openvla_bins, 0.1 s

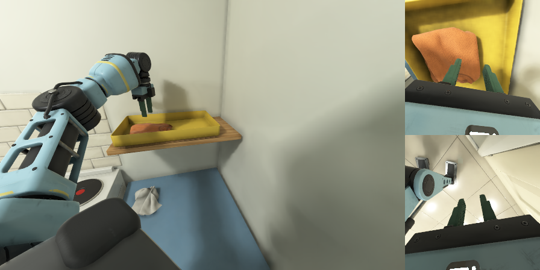R 260 925 206, 0 90 43, 96 11 -24, 32. L -262 -108 640, -4 86 50, 11 -49 86, 47. Base. Head 36 26. Camera 1473, 0 -90 -44

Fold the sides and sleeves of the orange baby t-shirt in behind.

128 128 128 128 128 128 74 129 129 129 127 117 123 109 128 128 128 128 128
